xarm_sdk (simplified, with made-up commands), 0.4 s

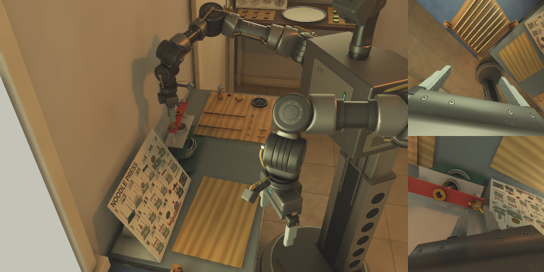R 592 -363 292, 0 0 -100, -1 100 0, 33. L 517 391 471, 0 0 -100, 0 -100 0, 110. Base. Camera 831 888 1168, -22 -76 -61, -95 31 -4
right.set_servo_cartesian([592.3, -362.7, 292.4, -179.7, 0.2, -179.2])
right.set_gripper_position(252)
left.set_servo_cartesian([517.2, 391.4, 471.1, 180.0, 0.0, 0.0])
left.set_gripper_position(850)
base.move(0.0, 0.0, 0.0)

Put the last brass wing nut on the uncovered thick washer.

right.set_servo_cartesian([549.5, -408.3, 326.5, -179.7, 0.2, -179.7])
left.set_servo_cartesian([516.9, 391.1, 471.5, 180.0, 0.0, 0.0])
base.move(0.0, -0.1, 0.0)
